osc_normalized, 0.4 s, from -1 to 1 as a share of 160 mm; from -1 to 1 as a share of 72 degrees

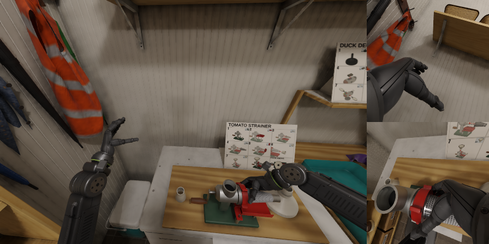R 416 -216 164, -46 69 -56, 78 2 -63, 81, tips 12 -19 99, 18 93 103, 3 94 103, -10 92 101, -24 88 86. L 508 242 401, 77 -64 0, -53 -64 -55, 81, tips 13 10 103, 18 -89 104, 3 -90 105, -11 -90 102, -24 -88 86. Base. Camera 142 5 683, 84 6 -54, 7 -100 0

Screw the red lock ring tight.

[-0.005, -0.002, 0.017, -0.056, -0.125, 0.031, -1.00, 0.000, -0.017, -0.011, -0.001, 0.027, -0.017, -0.001, 0.037, -0.022, -0.001, 0.043, -0.035, -0.004, 0.020, -0.018, 0.000, 0.000, 0.000, 0.000, 0.000, 0.000, -1.00, 0.000, 0.000, 0.000, 0.000, 0.000, 0.000, 0.000, 0.000, 0.000, 0.000, 0.000, 0.000, 0.000, 0.000, 0.000, 0.000, 0.000, 0.000]
